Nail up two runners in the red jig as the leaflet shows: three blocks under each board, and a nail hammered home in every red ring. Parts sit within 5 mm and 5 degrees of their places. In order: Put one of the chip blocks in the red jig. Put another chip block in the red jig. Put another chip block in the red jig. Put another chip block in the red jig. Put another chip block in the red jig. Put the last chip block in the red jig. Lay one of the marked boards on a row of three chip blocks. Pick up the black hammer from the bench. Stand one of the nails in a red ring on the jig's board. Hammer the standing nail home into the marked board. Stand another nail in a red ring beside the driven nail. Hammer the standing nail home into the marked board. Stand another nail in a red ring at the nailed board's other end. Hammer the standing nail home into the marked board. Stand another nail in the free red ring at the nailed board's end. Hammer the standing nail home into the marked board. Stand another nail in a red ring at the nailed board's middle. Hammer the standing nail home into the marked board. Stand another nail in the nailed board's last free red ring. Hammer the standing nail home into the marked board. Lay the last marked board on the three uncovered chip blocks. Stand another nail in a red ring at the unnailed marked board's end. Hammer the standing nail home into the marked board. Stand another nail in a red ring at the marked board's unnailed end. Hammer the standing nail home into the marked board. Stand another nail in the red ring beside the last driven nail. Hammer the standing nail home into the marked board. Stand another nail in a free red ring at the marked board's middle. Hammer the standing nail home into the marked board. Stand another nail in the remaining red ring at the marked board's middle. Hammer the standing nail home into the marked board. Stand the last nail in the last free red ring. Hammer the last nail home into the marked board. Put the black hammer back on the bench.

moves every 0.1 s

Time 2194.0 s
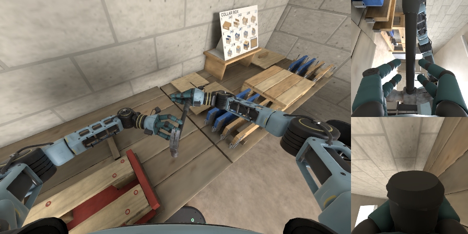C551 R499602369402505520504600497000t518523627i519532641m481512640r481489640e588574294 L502603320597500476500400499033t519525631i519475631m481475631r481524631e401588275 E500550

Lm500505500r500495500
Lt500494500i500505500m500505500r500495500
Lt500494500i500505500m500505500r500495500
Rm500488497 Lt500494500i500505500m500505500r500495500
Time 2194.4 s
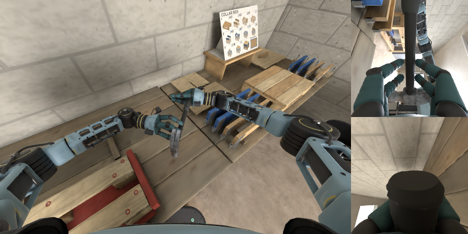C551 R499602369402504520504600497000t518523627i519532641m481512640r481489640e588574294 L503602320597500476500400499020t519518631i519482631m481482631r481518631e401588275 E500550

Lt500499500i500505500m500505500r500495500
Rt501533463m500487497 Li500505500m500505500r500495500
Rm500487496 Lt500493497i500508497m500507497r500493497
Lt500482493i500521490m500521490r500478490
Lt500474487i500533480m500533480r500465479
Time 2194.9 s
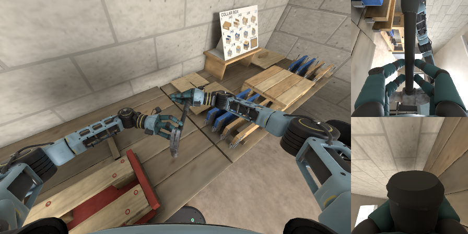C551 R499602369402504520504600497000t519523627i519532641m481507639r481489640e588574294 L503602320597500476500400499014t519515631i519485631m481485631r481515631e401588275 E500550

Rt500533463m500488496 Lt500474486i500536477m500536477r500464477
Rm500491498
Rm500493498
Lt500476487r500466478
Rm500492498
hold
R500500498501500500500t500509494i500481499m500501501r500501500
Rt500496502i500489500m500508501r500492501
